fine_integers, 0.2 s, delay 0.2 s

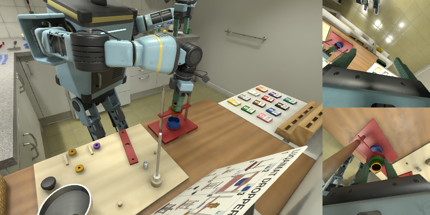R 531 -104 126, -7 -6 -100, 65 -76 0, 43. L 389 190 349, 0 0 -100, 0 100 0, 110. Base. Camera 730 -638 488, -37 74 -56, 87 49 6
53060,-10389,12551,29124,10682,-1372,4287,38944,19019,34917,-34,31406,-15,11000,0,0,0

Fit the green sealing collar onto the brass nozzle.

53062,-10388,12417,29122,10686,-1365,6187,38933,19015,34944,-34,31407,-12,11000,3,3,-1
